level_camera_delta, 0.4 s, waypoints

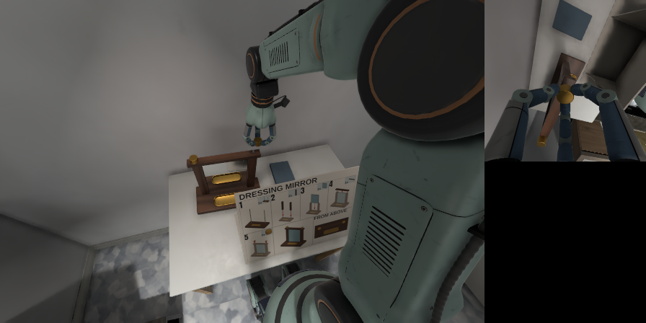R 53 451 433, 0 100 1, 3 1 -100, 22, tips 0 -19 147, 16 9 146, -17 10 147. Base. Camera 758, 0 80 60, 100 0 0

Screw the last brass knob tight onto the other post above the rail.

R486500494499488500486t499510495i492495496m512491494 B500500500
